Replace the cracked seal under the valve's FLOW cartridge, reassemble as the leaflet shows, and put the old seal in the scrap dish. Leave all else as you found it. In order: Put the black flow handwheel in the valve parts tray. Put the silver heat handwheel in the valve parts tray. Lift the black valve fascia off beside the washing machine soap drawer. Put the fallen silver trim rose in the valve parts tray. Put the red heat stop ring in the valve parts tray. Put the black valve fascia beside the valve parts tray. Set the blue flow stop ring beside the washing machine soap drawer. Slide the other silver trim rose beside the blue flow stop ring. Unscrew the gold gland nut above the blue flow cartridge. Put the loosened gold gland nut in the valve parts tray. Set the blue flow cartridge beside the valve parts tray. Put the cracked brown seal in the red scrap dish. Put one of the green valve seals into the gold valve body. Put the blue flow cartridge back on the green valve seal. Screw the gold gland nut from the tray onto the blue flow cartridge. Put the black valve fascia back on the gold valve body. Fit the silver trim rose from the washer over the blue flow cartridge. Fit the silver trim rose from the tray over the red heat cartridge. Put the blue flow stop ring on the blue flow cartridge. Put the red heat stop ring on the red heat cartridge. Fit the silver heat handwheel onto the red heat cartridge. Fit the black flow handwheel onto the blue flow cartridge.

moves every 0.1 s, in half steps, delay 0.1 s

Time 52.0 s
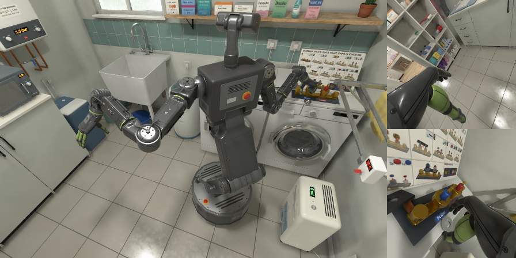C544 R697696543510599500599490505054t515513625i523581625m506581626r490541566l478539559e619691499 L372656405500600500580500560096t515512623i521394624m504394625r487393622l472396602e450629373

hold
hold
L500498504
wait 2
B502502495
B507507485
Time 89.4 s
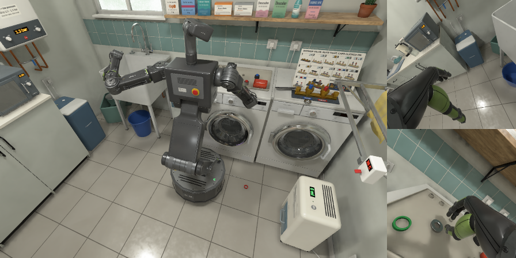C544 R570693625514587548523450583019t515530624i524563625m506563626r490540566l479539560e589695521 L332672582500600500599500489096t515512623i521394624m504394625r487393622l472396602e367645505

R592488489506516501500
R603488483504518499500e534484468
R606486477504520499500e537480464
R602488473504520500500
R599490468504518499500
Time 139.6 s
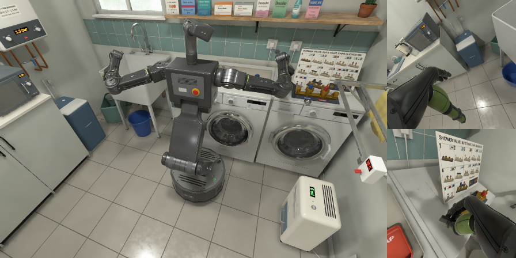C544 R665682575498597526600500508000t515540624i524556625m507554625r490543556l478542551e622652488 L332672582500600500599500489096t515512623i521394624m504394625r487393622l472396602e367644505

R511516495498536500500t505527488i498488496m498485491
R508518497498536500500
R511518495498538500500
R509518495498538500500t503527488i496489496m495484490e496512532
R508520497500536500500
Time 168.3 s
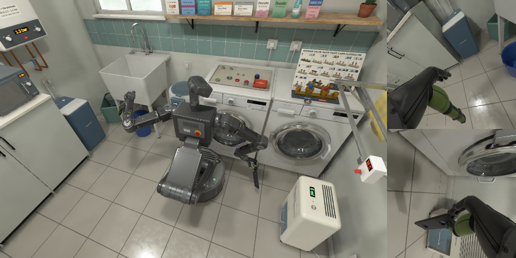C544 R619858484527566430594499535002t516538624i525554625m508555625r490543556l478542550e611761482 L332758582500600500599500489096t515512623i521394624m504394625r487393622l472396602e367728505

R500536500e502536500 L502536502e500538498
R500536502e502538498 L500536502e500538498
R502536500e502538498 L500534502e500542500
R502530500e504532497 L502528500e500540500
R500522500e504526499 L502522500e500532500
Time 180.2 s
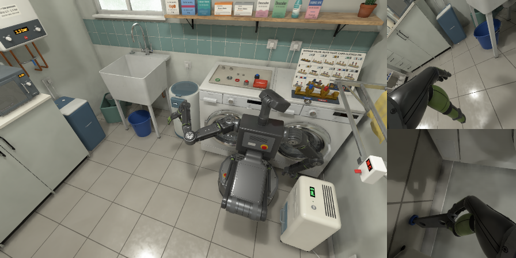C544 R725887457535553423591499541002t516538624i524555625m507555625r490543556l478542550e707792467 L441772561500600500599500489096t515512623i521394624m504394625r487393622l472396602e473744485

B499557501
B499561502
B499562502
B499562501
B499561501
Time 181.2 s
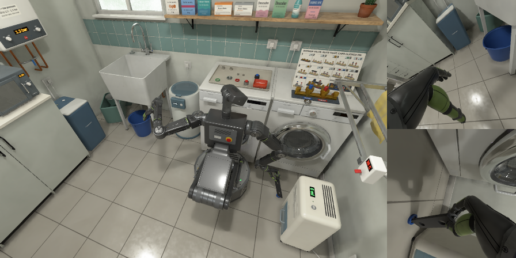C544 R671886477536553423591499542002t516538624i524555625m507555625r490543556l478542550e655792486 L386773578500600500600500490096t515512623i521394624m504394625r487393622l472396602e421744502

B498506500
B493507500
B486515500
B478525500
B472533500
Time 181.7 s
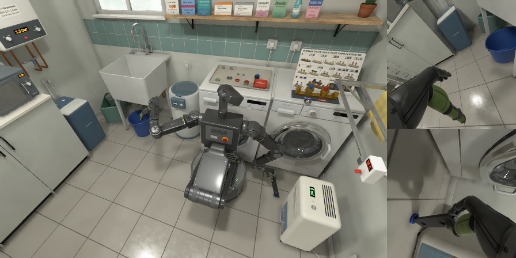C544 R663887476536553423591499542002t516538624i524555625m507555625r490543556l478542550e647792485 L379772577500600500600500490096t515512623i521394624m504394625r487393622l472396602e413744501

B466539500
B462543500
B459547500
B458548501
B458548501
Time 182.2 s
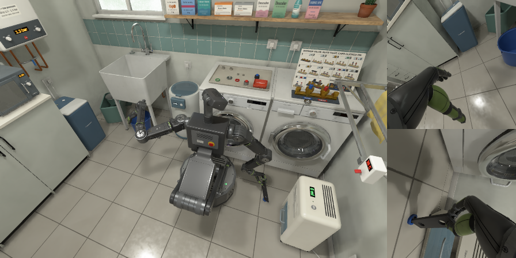C544 R636887466536553423591499542002t515538624i524555625m507555625r490543556l478542550e621792475 L351772567500600500600500490096t515512623i521394624m504394625r487393622l472396602e387744490

B461544500
B464540500
B469535500
B475528500
B482521500
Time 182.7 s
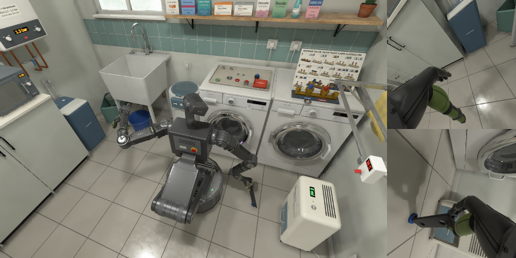C544 R607886454536553423591499542002t515538624i524555625m507555625r490543556l478542550e591792463 L322772555500600500600500490096t515512623i521394624m504394625r487393622l472396602e357744479

B490512500
hold
hold
Rm498487493
hold
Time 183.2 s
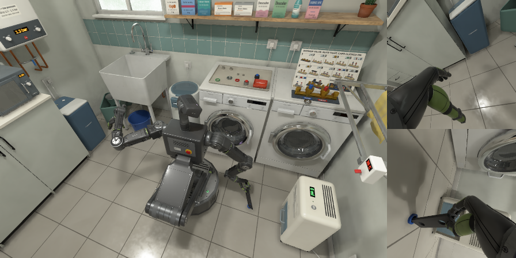C544 R600887451536553423591499542002t515538624i524555625m507555625r490543556l478542550e584792460 L315772552500600500600500490096t515512623i521394624m504394625r487393622l472396602e350744476

hold
hold
hold
R500498504500504500500
R499498508500506500500
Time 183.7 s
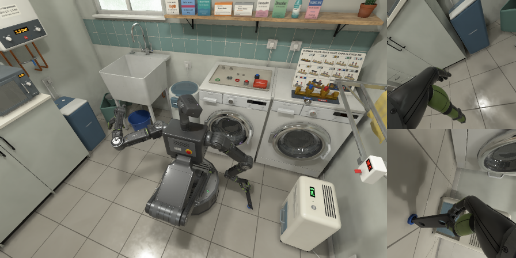C544 R600887451536553423591499542002t515538624i524555625m506555625r490543556l478542550e584792460 L315772552500600500600500490096t515512623i521394624m504394625r487393622l472396602e350744476

R499498512502510500500
R498498516502514500500
R498498518502516500500
R498498518502518500500
R498496516502518500500
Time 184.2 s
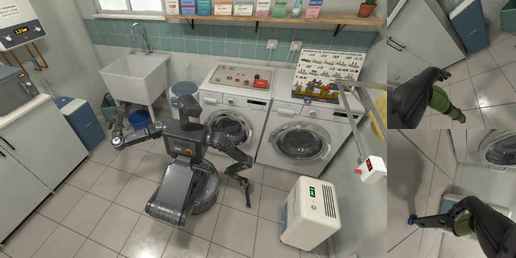C544 R599886455526555421595498530002t515538624i524555625m506555625r490543556l478542550e584792462 L315772552500600500600500490096t515512623i521394624m504394625r487393622l472396602e350744476

R498496516502518500500
R498496516502518500500
R498496514502518500500
R498496514502518500500
R499498512502518500500
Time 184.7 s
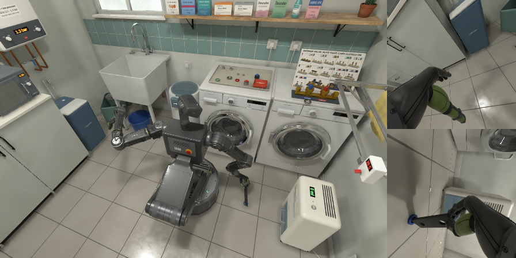C544 R597886459512557419599498513002t515538624i524555625m506555625r490543556l478542550e584792464 L315772552500600500600500490096t515512623i521394624m504394625r487393622l472396602e350744476

R499498512502516500500
R499498510502516500500
R499496508502518498500
R497496508502518498500
R497498508502518500500
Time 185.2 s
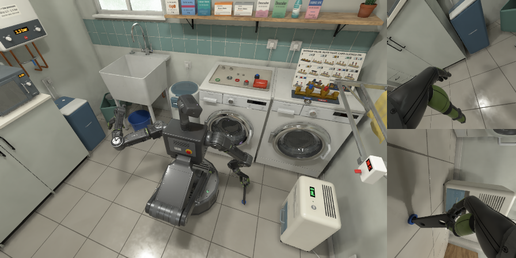C544 R596885462498560420600496495002t515538624i524555625m506555625r490543556l478542550e584792465 L315772552500600500600500490096t515512623i521394624m504394625r487393622l472396602e350744476

R499496506502518500500
R502482500500512500500
R505470495500506500500
R505462495e526470489
R504458497
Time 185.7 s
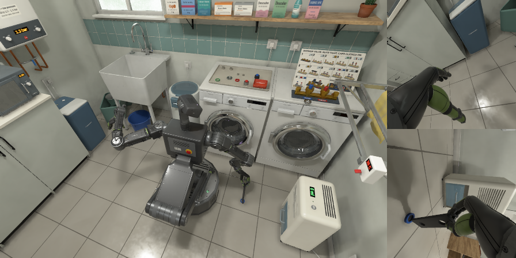C544 R596880462490561421599496485002t515538624i524555625m506555625r490543556l478542550e588788464 L315772552500600500600500490096t515512623i521394624m504394625r487393622l472396602e350744476

R502472498
hold
hold
hold
hold
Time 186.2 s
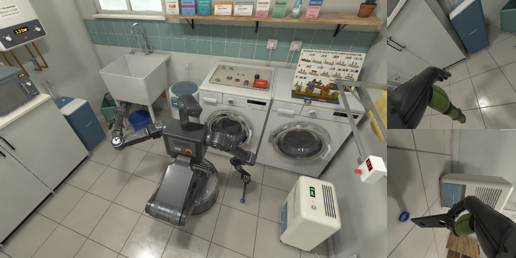C544 R596876462490561421599496485002t515538624i524555625m506555625r490543556l478542550e590786463 L315772552500600500600500490096t515512623i521394624m504394625r487393622l472396602e350744476

hold
R500500502
Rt500522491
R500500500
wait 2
R520488504500498496500t501525490m499486492
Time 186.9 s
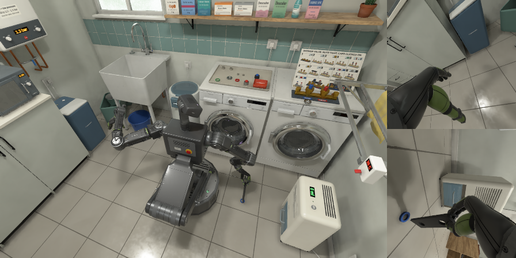C544 R596876462490561421599496485002t515538624i524555625m506555625r490543556l478542550e589786463 L315772552500600500600500490096t515512623i521394624m504394625r487393622l472396602e350744476

R541476509503496492500t501526488i497489495m499485491
R563464514505494491500
R575452515506490487500t501527488m495485491
R583442516506488485500
R581440516506488485500
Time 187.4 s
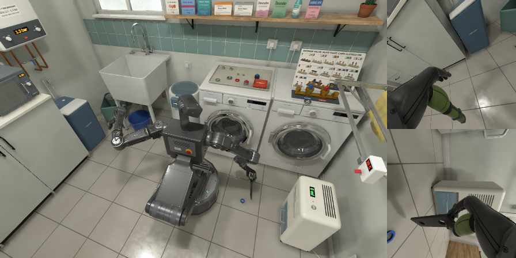C544 R613866465503565424599487492002t515538624i523554625m510555625r490543556l478542550e595777460 L315772552500600500600500490096t515512623i521394624m504394625r487393622l472396602e350744476

R583434516506488483500
R576432518506488483500
R572430517504488482500
R570426519504488480500
R566422516504488480500
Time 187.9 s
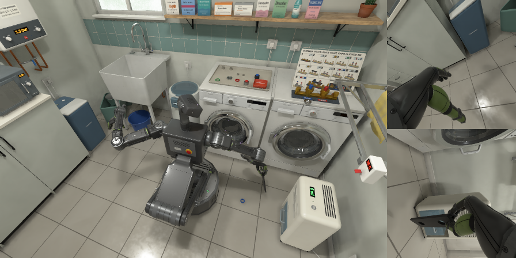C544 R633849470520567428596472501002t515538624i523554625m509555625r490543556l478542550e600766457 L315772552500600500600500490096t515512623i521394624m504394625r487393622l472396602e350744476

R564418518504488480500
R560416518502486480500
R554416517502486482500
R550412518502488480500
R546410518501488480500
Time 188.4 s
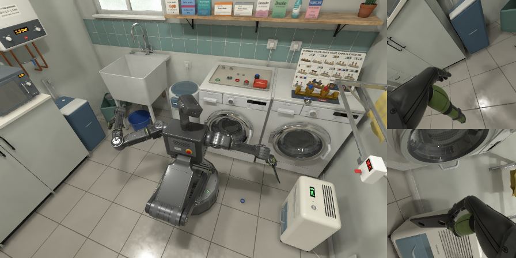C544 R650826475541564435589455512002t515538624i523554625m509555625r490543556l478542550e604754451 L315772552500600500600500490096t515512623i521394624m504394625r487393622l472396602e350744476

R544408520501488480500
R540408519501488478500t502527488i499490497m496484491
R534404520501486478500
R530404520501486478500
R524402521501486478500t504527488m502488493
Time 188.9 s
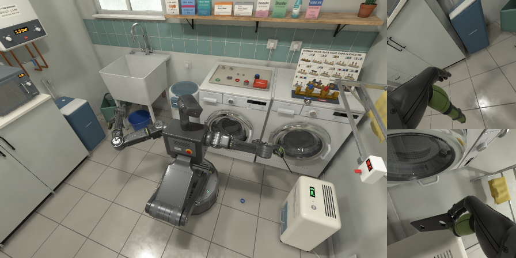C544 R661800480560554441576439522002t514538624i525555626m502554625r490543556l478542550e604742446 L315772552500600500600500490096t515512623i521394624m504394625r487393622l472396602e350744476

R521400523499488478500
R516400520499488476500
R509400521499488476500t503526488i496489495m500486492
R505400523499488476500
R501400522499488476500e491478479
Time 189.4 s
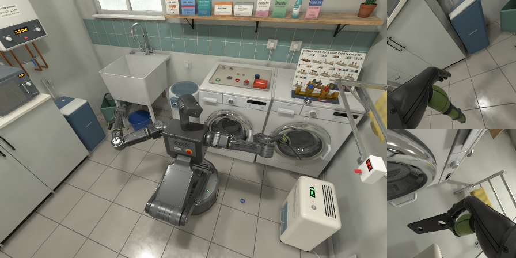C544 R666771486577539449558424530002t515539624i524556626m505556625r490543556l478542550e603733441 L315772552500600500600500490096t515512623i521394624m504394625r487393622l472396602e350744476

R495400524499488476500t503525489i497487494
R489402525499488476500
R483400524497488473500
R479402524497488473500
R473404525499488474500
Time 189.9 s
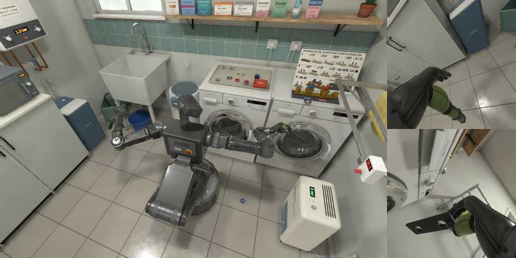C544 R664743493589519458536414537002t515539624i524556625m504556625r490543556l478542550e600727436 L315772552500600500600500490096t515512623i521394624m504394625r487393622l472396602e350744476

R468406526501490474500
R463408526501490474500
R457412525501490474500
R452414526503490472500
R446414526505490472500
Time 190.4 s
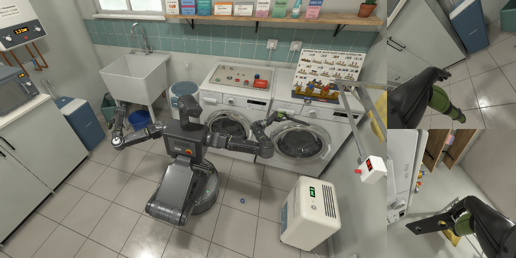C544 R653718500595497468511408538002t514539624i524556625m504556625r490543556l478542550e599724433 L315772552500600500600500490096t515512623i521394624m504394625r487393622l472396602e350744476

R442420525507492475500
R436424526511492475500
R432430528515492478500
R428432529521492480500
R422436530526490485500t502524489i497486494
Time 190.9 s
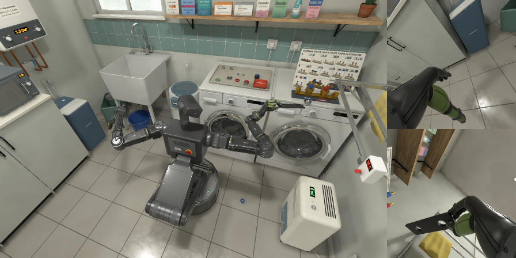C544 R635696508594480474487405528002t514539624i524556625m504556625r490543556l478542550e601728437 L315772552500600500600500490096t515512623i521394624m504394625r487393622l472396602e350744476

R420442530530490490500
R424452531531488494500
R432460532528488500500e510558616
R432464532528486503500
R433468532526482505500
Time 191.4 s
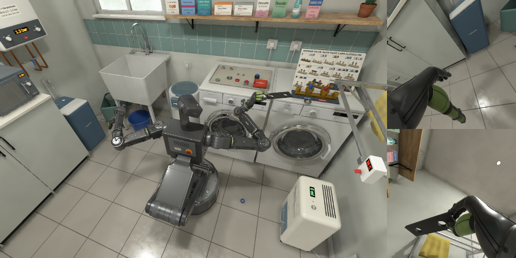C544 R615683516596483478482402499002t514539624i524556625m504556625r490543556l478542550e606747464 L315772552500600500600500490096t515512623i521394624m504394625r487393622l472396602e350744476

R433472536521480507500
R432472540519478506500e461520630
R428474543517476508500e445526636
R426478547513474506500e436510623
R423480551512470503500e432504606
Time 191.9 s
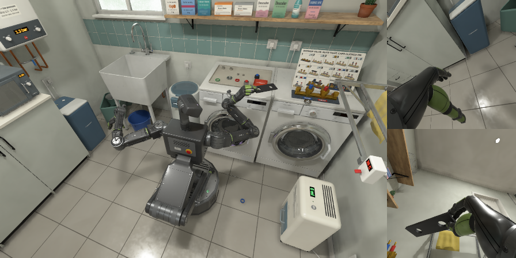C544 R595676528600494496493403478002t514539624i524556625m504556625r490543556l478542550e597754501 L315772552500600500600500490096t515512623i521394624m504394625r487393622l472396602e350744476

R423484555510468499500e426508593
R424492561507468495500i497485494m501484491
R427502565503468490500
R435516570501468488500
R440530575500468484500e481530506
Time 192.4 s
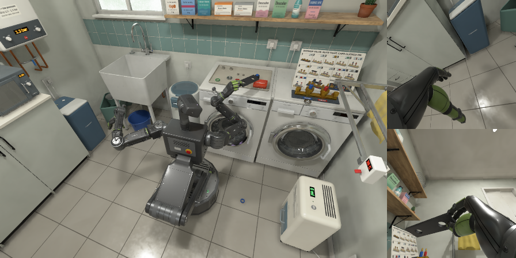C544 R573674546596490526498405470002t513538624i525554625m503556625r490543556l478542550e579756524 L314772552500600500600500490096t515512623i521394624m504394625r487393622l472396602e350744476

R450542574498468482500e495536489
R457552571494468483500e500542482
R461560570492468485500e503544476
R463564566492468487500t505526489e505540472
R464568558491470491500e505538472
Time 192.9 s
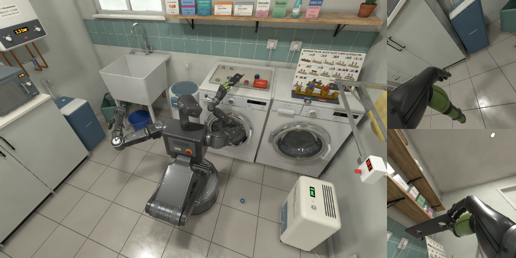C544 R559688567582479554493404473002t512538624i525554625m503556625r490543556l478542550e576766522 L314772552500600500600500490096t515512623i521394624m504394625r487393622l472396602e350744475

R468566548491472493500e505534472
R477554537493478495500e505526476
R485536524496484498500
R493518511498492498500
hold
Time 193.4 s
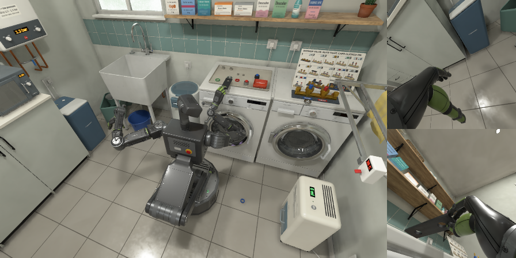C544 R551702578567479571493403478002t513538624i525554625m503556625r490543556l478542550e578774515 L314772552500600500600500490096t515512623i521394624m504394625r487393622l472396602e350744475

hold
Rt506526489i495486493m502483490
hold
R506498503m501484491
Ri496487494m497485492
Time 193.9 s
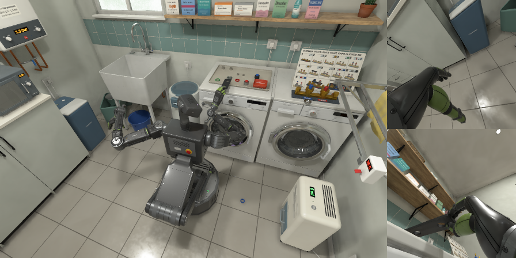C544 R551702578567479571492403479002t513537624i524553624m509556625r490543556l478542550e578774515 L314772552500600500600500490096t515512623i521394624m504394625r487393622l472396602e350744475

hold
hold
Rt509526489i498487495m500483491
hold
R504506500
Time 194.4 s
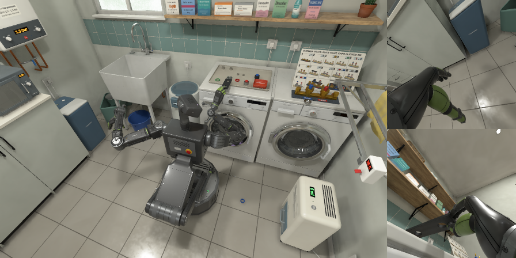C544 R552702578567479571492403478002t513538624i522554625m508556625r490543556l478542550e578774515 L314772552500600500600500490096t515512623i521394624m504394625r487393622l472396602e350744475

R504520500m496485492
R504530502
R501532504
R502530502m501485491
R504528502
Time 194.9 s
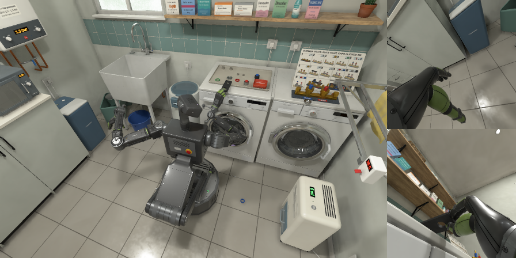C544 R552709578567479571492403479002t514537624i522555626m503555625r490543556l478542550e578777512 L314772552500600500600500490096t515512623i521394624m504394625r487393622l472396602e350744475

R504522502
R502510502t504527488i498486493m500487492e502498498
hold
hold
hold
